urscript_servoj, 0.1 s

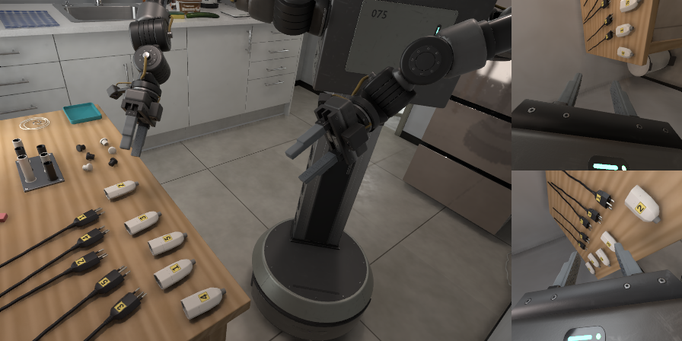R joints 61 108 -95 124 -10 -16 -2, 391 -576 149, 73 -1 -69, -69 -6 -73, 60. L joints 111 -9 -118 105 -25 -42 -140, 514 -205 257, 57 -66 -49, -12 53 -84, 50. Torso joints 747. Camera 971 -254 558, -81 -5 -58, -13 99 10
servoj([1.0578, 1.8842, -1.6537, 2.1606, -0.1713, -0.2854, -0.0392]) # right
rq_move(117) # right
servoj([1.9307, -0.1620, -2.0527, 1.8376, -0.4277, -0.7262, -2.4373]) # left
rq_move(138) # left
set_torso([0.747])

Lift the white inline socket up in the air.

servoj([1.0306, 1.8193, -1.5564, 2.0798, -0.3531, -0.2335, -0.1073]) # right
servoj([1.8720, -0.1609, -2.0893, 1.8101, -0.2436, -0.8062, -2.5612]) # left
